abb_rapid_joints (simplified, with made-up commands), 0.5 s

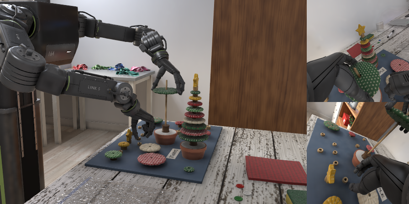R joints 60 45 -88 101 65 -35 11, 486 -80 52, -7 11 -99, 64 76 4, 25, tips 13 20 105, 20 58 106, 6 58 105, -9 34 55, -18 33 50. L joints 79 32 -88 102 53 -56 76, 552 -5 204, -7 -34 -94, -98 18 1, 81, tips 13 13 102, 18 -90 104, 3 -90 105, -10 -84 102, -24 -84 88. Torso joints 749. Base. Camera 843 -1085 409, -29 93 -22, 95 30 1
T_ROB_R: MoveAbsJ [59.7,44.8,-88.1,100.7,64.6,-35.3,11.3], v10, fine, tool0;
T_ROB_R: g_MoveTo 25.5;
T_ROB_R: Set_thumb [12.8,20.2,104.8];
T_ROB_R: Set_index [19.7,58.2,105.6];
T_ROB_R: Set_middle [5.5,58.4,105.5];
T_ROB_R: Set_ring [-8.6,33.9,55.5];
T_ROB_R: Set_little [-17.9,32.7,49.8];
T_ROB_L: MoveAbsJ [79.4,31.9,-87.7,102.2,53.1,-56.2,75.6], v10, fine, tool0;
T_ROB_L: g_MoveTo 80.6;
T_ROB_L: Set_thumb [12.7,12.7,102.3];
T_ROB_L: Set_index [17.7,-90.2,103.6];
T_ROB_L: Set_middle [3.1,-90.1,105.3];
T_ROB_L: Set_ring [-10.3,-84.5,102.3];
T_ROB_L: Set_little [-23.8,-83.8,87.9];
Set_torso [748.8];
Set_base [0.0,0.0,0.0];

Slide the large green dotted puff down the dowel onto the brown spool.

T_ROB_R: g_MoveTo 25.9;
T_ROB_R: Set_thumb [12.9,20.1,104.8];
T_ROB_R: Set_index [19.7,58.1,105.9];
T_ROB_R: Set_middle [5.5,58.6,105.6];
T_ROB_R: Set_ring [-8.7,34.0,55.7];
T_ROB_R: Set_little [-17.7,32.7,48.9];
T_ROB_L: MoveAbsJ [69.0,29.3,-93.0,94.3,40.5,-46.1,78.9], v200, fine, tool0;
T_ROB_L: g_MoveTo 75.8;
T_ROB_L: Set_thumb [12.7,0.8,105.3];
T_ROB_L: Set_index [17.2,-83.5,106.0];
T_ROB_L: Set_middle [3.3,-84.5,106.1];
T_ROB_L: Set_ring [-11.3,-82.5,102.3];
T_ROB_L: Set_little [-23.8,-84.4,87.8];
Set_base [-0.1,0.1,0.0];
